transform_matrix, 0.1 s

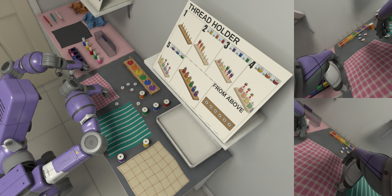R 594 46 73, 6 0 -100, 100 -6 6, 65, tips 15 7 124, 21 87 125, 4 87 125, -12 88 122. L 598 241 73, 6 0 -100, -100 5 -6, 65, tips 15 -7 124, 21 -87 125, 4 -87 125, -12 -88 122. Base. Camera 374 -664 1081, 35 44 -83, 78 -63 0
right matrix: 0.055 0.997 0.059 0.594 0.998 -0.055 -0.003 0.046 0.000 0.059 -0.998 0.073; gripper: 0.065; thumb: 0.015 0.007 0.124; index: 0.021 0.087 0.125; middle: 0.004 0.087 0.125; ring: -0.012 0.088 0.122
left matrix: -0.054 -0.997 0.061 0.598 -0.999 0.054 -0.004 0.241 0.000 -0.061 -0.998 0.073; gripper: 0.065; thumb: 0.015 -0.007 0.124; index: 0.021 -0.087 0.125; middle: 0.004 -0.087 0.125; ring: -0.012 -0.088 0.122
base: 0.000 0.000 0.000

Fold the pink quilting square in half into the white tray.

right matrix: 0.055 0.997 0.057 0.595 0.998 -0.055 -0.004 0.046 -0.001 0.057 -0.998 0.072; gripper: 0.066; thumb: 0.015 0.006 0.124
left matrix: -0.057 -0.997 0.053 0.599 -0.998 0.056 -0.005 0.241 0.002 -0.053 -0.999 0.073; thumb: 0.015 -0.006 0.124
